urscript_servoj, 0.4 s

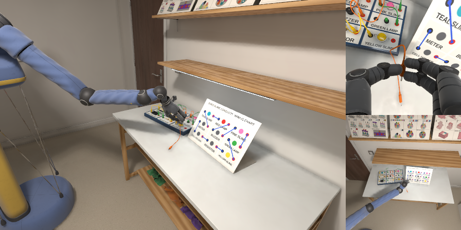R joints 35 22 73 73 -21 -85 36, 657 -1009 150, 53 -15 -84, -6 -99 14, 2, tips 0 -14 158, 15 11 160, -15 11 159. Torso joints 892. Base. Camera -237 -1594 691, 74 52 -42, 58 -81 1
servoj([0.6050, 0.3844, 1.2693, 1.2673, -0.3617, -1.4883, 0.6212])
rq_move(252)
set_thumb([0.000, -0.014, 0.158])
set_index([0.015, 0.011, 0.160])
set_middle([-0.015, 0.011, 0.159])
set_torso([0.892])
set_base([0.000, 0.000, 0.0000])

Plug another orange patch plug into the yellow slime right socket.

servoj([0.7030, 0.2634, 1.4016, 1.2083, -0.3614, -1.1151, 0.7045])
rq_move(255)
set_thumb([0.000, -0.010, 0.156])
set_index([0.015, 0.006, 0.157])
set_middle([-0.015, 0.008, 0.158])
set_base([0.000, 0.000, 0.0001])
